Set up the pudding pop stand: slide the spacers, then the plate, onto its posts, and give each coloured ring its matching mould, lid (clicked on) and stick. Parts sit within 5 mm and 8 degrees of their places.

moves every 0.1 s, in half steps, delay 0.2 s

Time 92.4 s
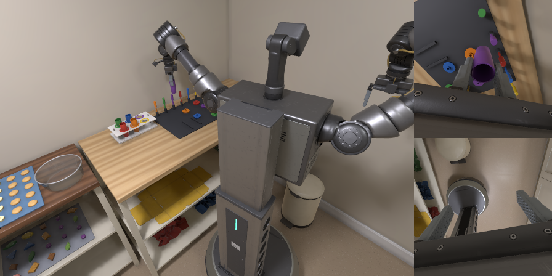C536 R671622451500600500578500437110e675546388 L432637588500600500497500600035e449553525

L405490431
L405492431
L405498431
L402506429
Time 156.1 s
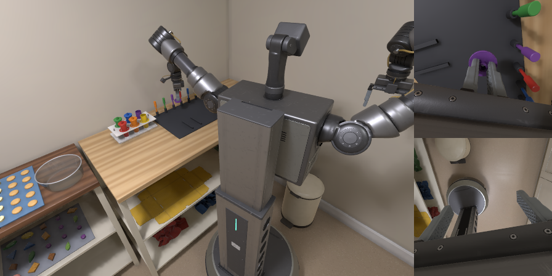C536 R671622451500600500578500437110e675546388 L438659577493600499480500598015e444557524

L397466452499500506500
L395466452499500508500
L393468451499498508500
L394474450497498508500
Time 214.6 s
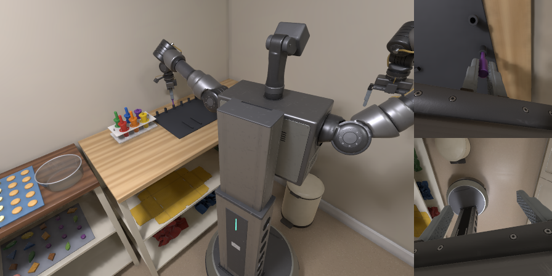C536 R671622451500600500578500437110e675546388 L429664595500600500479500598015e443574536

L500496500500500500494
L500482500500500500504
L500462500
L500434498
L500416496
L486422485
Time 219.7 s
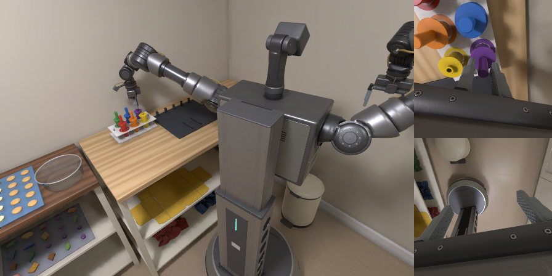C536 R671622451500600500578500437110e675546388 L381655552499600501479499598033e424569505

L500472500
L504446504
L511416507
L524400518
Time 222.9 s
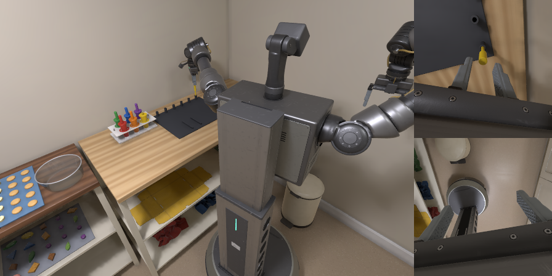C536 R671622451500600500578500437110e675546388 L467654627499600500479499598036e482578559

L500514500
L500528500498500498500
L500540500
L500542500
L500534500
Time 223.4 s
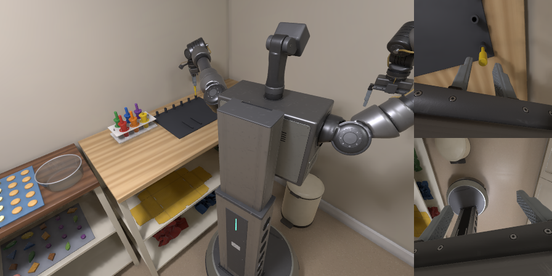C536 R671622451500600500578500437110e675546388 L467656627500600500480500598036e482580559

L500522498
L500510498
hold
hold
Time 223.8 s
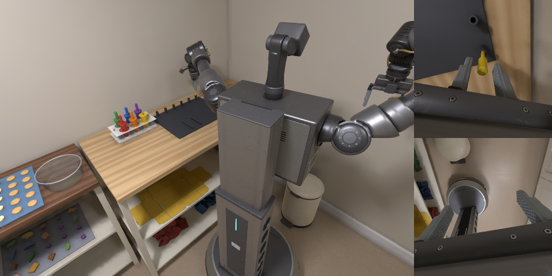C536 R671622451500600500578500437110e675546388 L467663627500600499479501598036e481583560

L500500500500500500475
hold
hold
hold
hold
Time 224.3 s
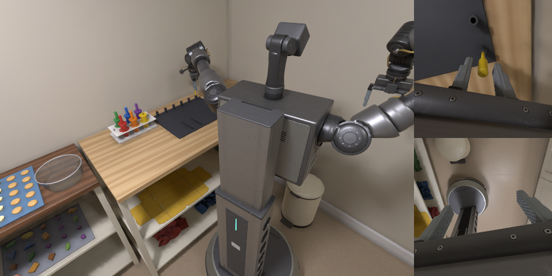C536 R671622451500600500578500437110e675546388 L467664627500600499479501598035e481583560

hold
L500496500500500500494
L500482500500500500504
L500460500
L500430500
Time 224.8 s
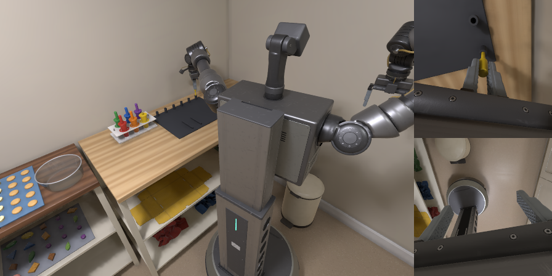C536 R671622451500600500578500437110e675546388 L467663627500600499479501598015e481583560

L498412496
L488420483
L472446465
L450466441
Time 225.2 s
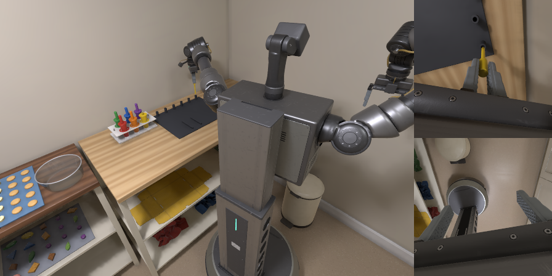C536 R671622451500600500578500437110e675546389 L466650627500600500480500598015e483578559

L432474422
L423480409
L422480405
L424484405
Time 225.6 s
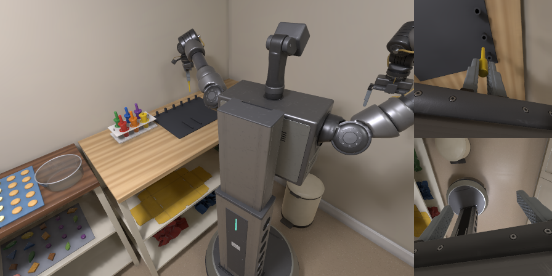C536 R671622451500600500578500437110e675546389 L456643615500600500479500598015e473567551

L426486407
L424486407
L422484405
L420484406
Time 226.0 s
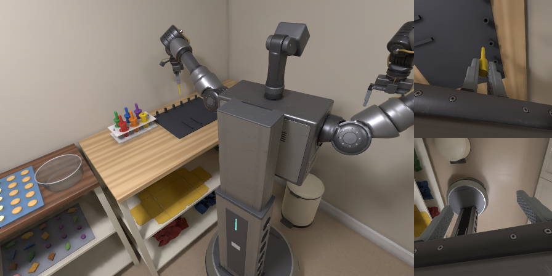C536 R671622451500600500578500437110e675546389 L441640597500600500480500598015e455559536

L422484407
L422484407
L425482409
L425484409
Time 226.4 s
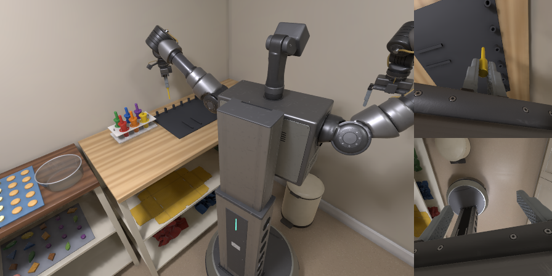C536 R671622451500600500578500437110e675546389 L425637579501600500480500598015e442556519

L422484407
L422486407
L422486407e490482437
L425490409
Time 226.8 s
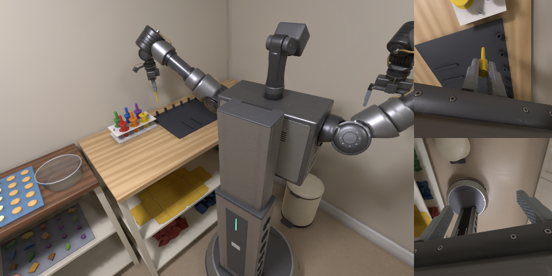C536 R671622451500600500578500437110e675546388 L410634561501600500479500598015e435553504

L429494415
L445504433
L461510456
L482510480
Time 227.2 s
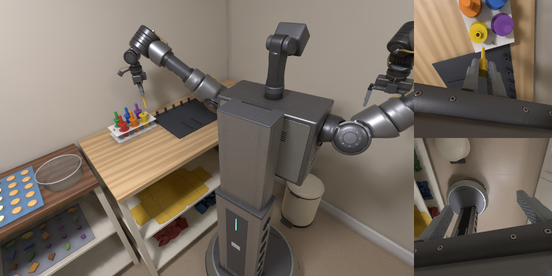C536 R671622451500600500578500437110e675546389 L395632544501600500479500598015e432551492

hold
hold
hold
hold
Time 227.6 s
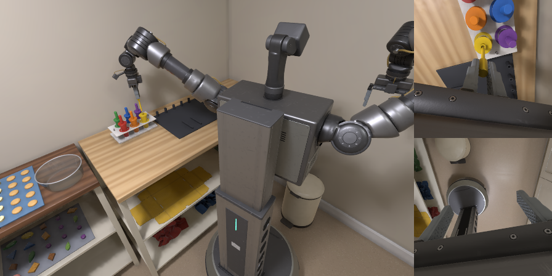C536 R671622451500600500578500437110e675546388 L392634540500600500479501598015e431552489

L502506498
L502512500502500502500
L502516500
L500516500
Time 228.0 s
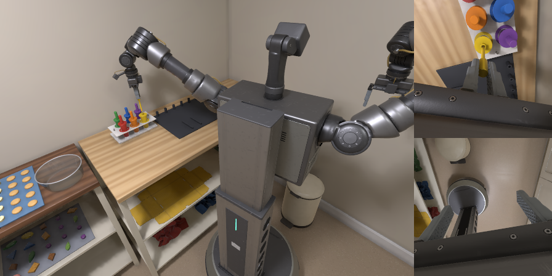C536 R671622451500600500578500437110e675546388 L392635539500600499479501598015e431552489

L500516500
L500516500
hold
hold
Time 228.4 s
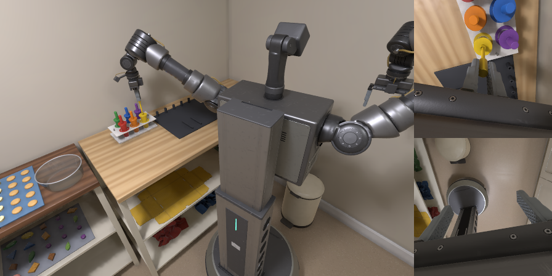C536 R671622451500600500578500437110e675546389 L392638540499600500479499598015e429553488

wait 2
L500500500
L500510500
L500524500
L500540500
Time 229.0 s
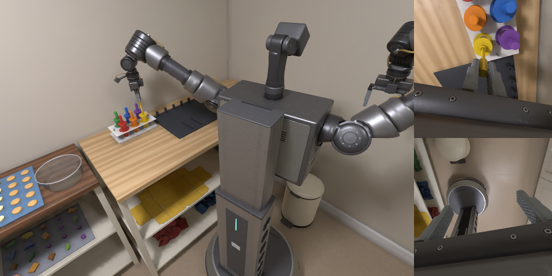C536 R671622451500600500578500437110e675546388 L392639539499600500479499598015e428554487

L500552500
L500556500
L500554500
L500544500
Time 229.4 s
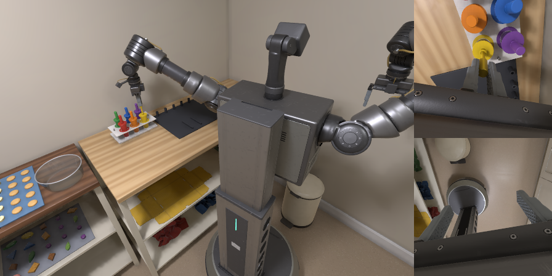C536 R671622451500600500578500437110e675546388 L392647540500600500479500598015e426558487

L500530500
L500516500
hold
hold
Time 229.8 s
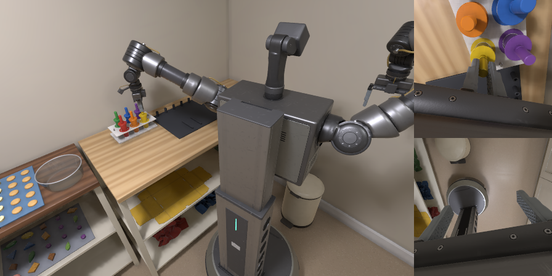C536 R671622451500600500578500437110e675546388 L392655540500600500479500598015e423563487

hold
hold
L500500500500500500521
hold
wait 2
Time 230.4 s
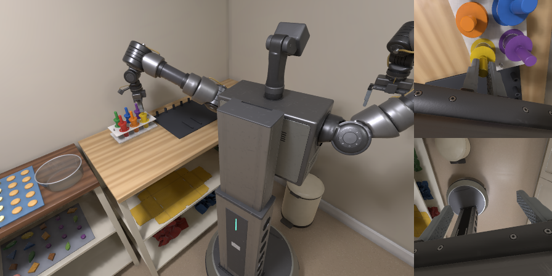C536 R671622451500600500578500437110e675546388 L392655540499600500479499598020e422563487

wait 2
L500490500
L500470500
L496442496500500500540
L487414493500500500540
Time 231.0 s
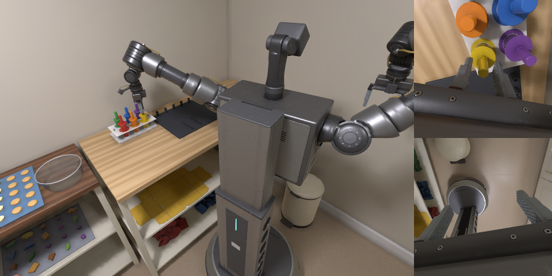C536 R671622451500600500578500437110e675546388 L392655540499600500479499598036e423563487

L466402481500500500540
L439408470500500500540
L418422460498500500540
L409432457498500500535
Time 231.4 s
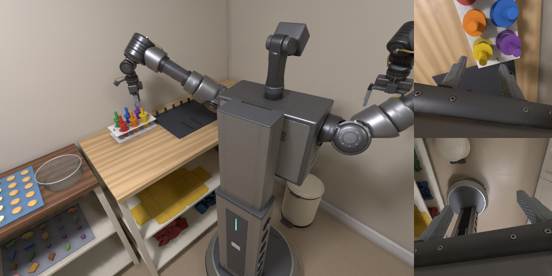C536 R671622451500600500578500437110e675546389 L390643539499600500479499598054e428555488

L420442464
L439452472
L464470482
hold
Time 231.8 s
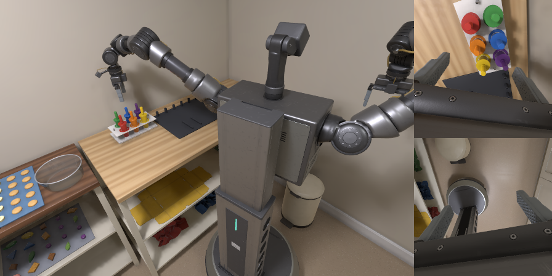C536 R671622451500600500578500437110e675546388 L373626530500600500479500598110e431553496

L496498496
hold
hold
hold
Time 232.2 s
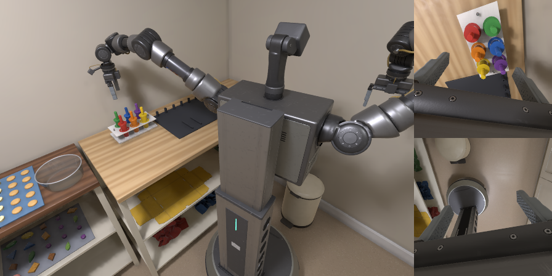C536 R671622451500600500578500437110e675546388 L368622528499600500479500598110e432554499

hold
hold
hold
hold
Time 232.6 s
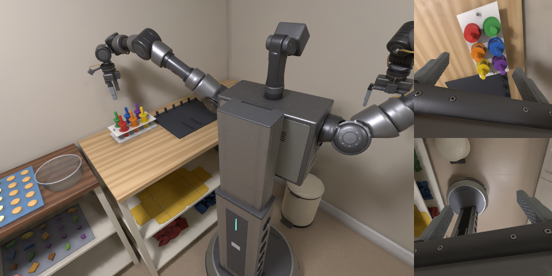C536 R671622451500600500578500437110e675546388 L368622528499600500479500598110e432554499

hold
hold
hold
hold
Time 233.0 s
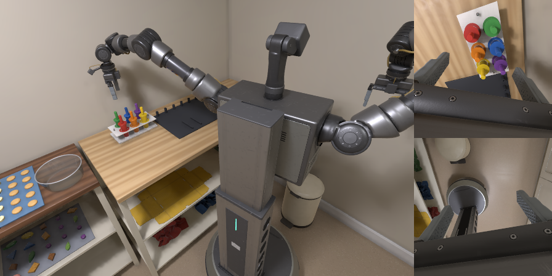C536 R671622451500600500578500437110e675546388 L368622528499600500479500598110e432554499

done
